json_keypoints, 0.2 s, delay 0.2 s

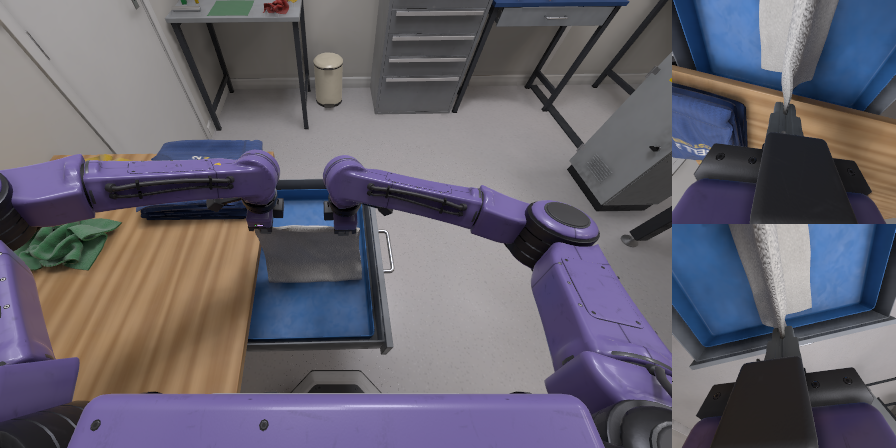R 495 -19 905, 12 0 -99, 99 3 12, 5. L 490 173 923, 12 14 -98, -99 -2 -12, 5. Base. Head 0 56. Camera 121 0 1483, 56 0 -83, 0 -100 0
{"right": {"points": [480.6, -18.9, 1024.0, 483.1, -19.0, 903.4, 507.6, -18.3, 906.4]}, "left": {"points": [475.6, 156.2, 1041.5, 477.5, 172.9, 922.0, 501.9, 173.5, 925.0]}, "base": [0.0, 0.0, 0.000], "head": [0.000, 0.976]}

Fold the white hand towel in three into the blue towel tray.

{"right": {"points": [522.3, -18.8, 979.2, 525.2, -18.8, 858.8, 545.0, -18.2, 860.9]}, "left": {"points": [517.8, 158.1, 997.3, 519.5, 174.8, 878.0, 539.4, 175.3, 880.1]}}
